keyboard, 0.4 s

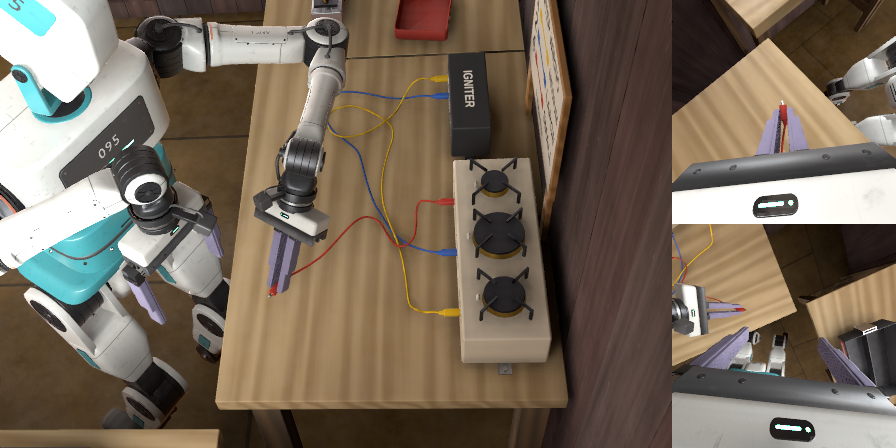R -337 1112 721, 0 100 0, -57 0 -82, 128. L -239 1359 868, -29 87 -41, -82 0 58, 12. Base. Camera 1430, -8 80 59, 100 10 0

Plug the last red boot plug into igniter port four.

L> d59 r7 w72 q26 x12
